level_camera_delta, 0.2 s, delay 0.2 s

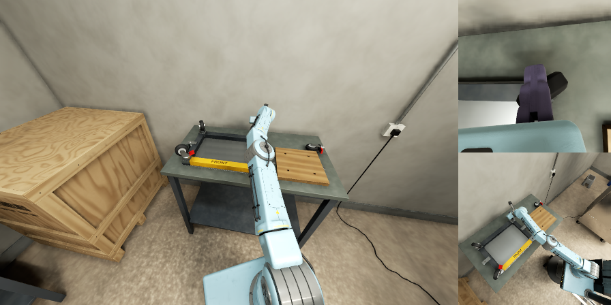R 209 498 936, 3 65 76, 100 2 -5, 0. Camera 617, 0 63 78, 100 0 0

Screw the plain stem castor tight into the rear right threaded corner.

R514478479500500499519
